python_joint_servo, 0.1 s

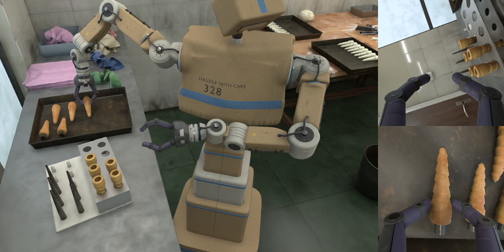R joints 45 128 -106 88 -25 33 121, 4 -707 50, 19 1 -98, 56 -82 10, 28, tips 0 -22 146, 0 23 146. L joints 71 1 -95 95 7 -21 53, 367 -243 234, 28 -96 -6, 26 14 -96, 36, tips 0 27 146, 0 -26 146. Torso joints 494. Base. Camera 1025 70 863, -75 -19 -63, -24 97 0
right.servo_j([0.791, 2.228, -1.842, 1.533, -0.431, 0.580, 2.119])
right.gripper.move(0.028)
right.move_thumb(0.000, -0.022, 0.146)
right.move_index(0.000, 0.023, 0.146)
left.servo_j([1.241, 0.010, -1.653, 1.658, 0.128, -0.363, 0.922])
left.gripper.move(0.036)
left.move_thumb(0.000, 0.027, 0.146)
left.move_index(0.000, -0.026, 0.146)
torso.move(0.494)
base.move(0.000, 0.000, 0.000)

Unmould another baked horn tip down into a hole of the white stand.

right.servo_j([0.642, 2.269, -1.690, 1.672, -0.411, 0.582, 2.054])
right.gripper.move(0.013)
right.move_thumb(0.000, -0.016, 0.144)
right.move_index(0.000, 0.014, 0.143)
left.servo_j([1.241, 0.010, -1.653, 1.657, 0.127, -0.362, 0.923])
